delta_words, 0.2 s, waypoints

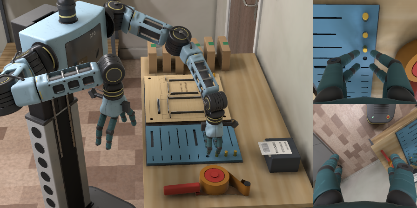R -135 888 1126, 0 100 0, 53 0 85, 112, tips 19 -66 131, 19 66 131, -19 66 131, -19 -66 131. L 200 1201 1413, 0 100 0, 4 0 -100, 23, tips 19 20 131, 19 -19 132, -19 -19 131, -19 19 131. Base. Camera 2056, -1 57 82, 100 2 0

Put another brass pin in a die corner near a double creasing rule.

R right 0 L down 7 close 1t500499499i500501500m500501499r500500499 B500500500
